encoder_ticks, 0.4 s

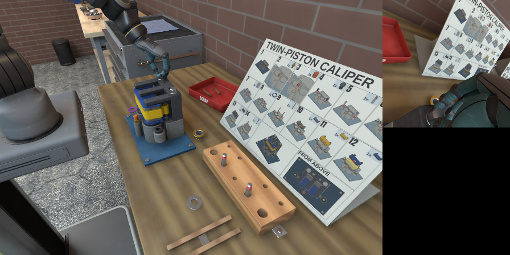R joints 64 1 76 127 -48 44 92, 432 -8 176, -1 1 -100, 67 -74 -2, 2, tips 15 31 103, 22 53 106, 5 39 100. Torso joints 592. Base. Camera 252 -619 457, 33 72 -62, 90 -44 -3
2776,2054,2908,3490,1505,2549,3093,2,15,31,103,22,53,106,5,39,100,592,0,0,2048

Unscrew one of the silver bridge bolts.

2488,1958,2476,3570,1948,2236,2274,0,19,50,94,17,34,98,5,44,104,591,0,0,2048
